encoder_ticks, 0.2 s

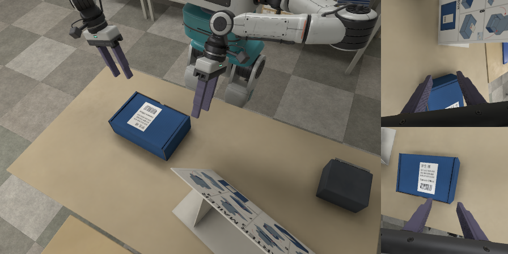R joints 102 45 -93 100 -74 76 -127, 485 -132 189, 8 32 -95, 5 -95 -31, 60. L joints 110 51 -102 127 -107 80 -9, 477 194 190, 50 3 -87, 87 5 50, 60. Torso joints 341. Base. Camera 874 469 823, -43 -35 -83, -56 83 -6
3204,2565,990,3191,1204,2913,599,60,3300,2629,887,3495,825,2956,1948,60,341,0,0,2048

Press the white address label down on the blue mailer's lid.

3204,2639,1002,3201,1217,2946,540,60,3300,2628,887,3495,824,2956,1949,60,341,0,0,2048
